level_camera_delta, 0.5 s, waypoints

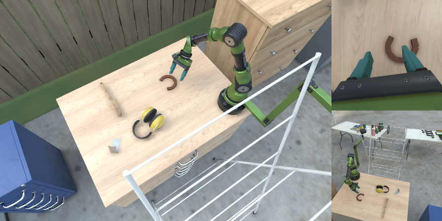R 70 1004 748, -33 86 -38, -76 0 65, 70. Camera 1106, 0 89 45, 100 0 0

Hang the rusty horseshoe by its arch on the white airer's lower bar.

R495525495501497500470
